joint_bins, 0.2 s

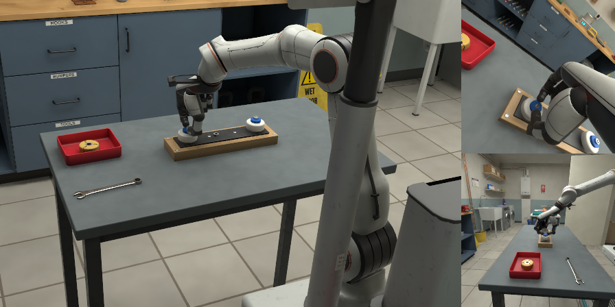R joints -12 12 101 -24 37 12, 687 127 64, 0 -1 -100, 100 0 0, 10, tips 25 43 155, 25 86 157, 9 64 89, -14 61 79, -31 59 72. Torso joints 376. Camera -654 622 791, 79 -37 -49, -39 -92 6

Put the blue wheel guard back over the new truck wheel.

128 128 128 128 128 128 23 128 123 129 128 132 129 128 128 128 128 128 128 128 128 128 128
